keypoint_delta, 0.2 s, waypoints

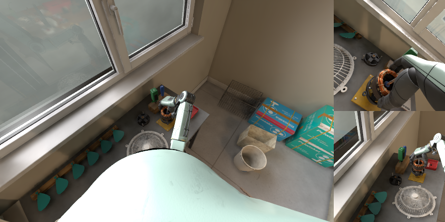R 3 797 530, 0 100 0, -76 0 65, 86, tips 20 3 149, 31 108 150, 8 108 150, -14 51 67. Base. Head -8 56. Camera 934, 0 83 56, 100 0 0

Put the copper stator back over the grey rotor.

R500503499489501510511501490t501530499i499483500m500485498r500500500 B500500500 E499500
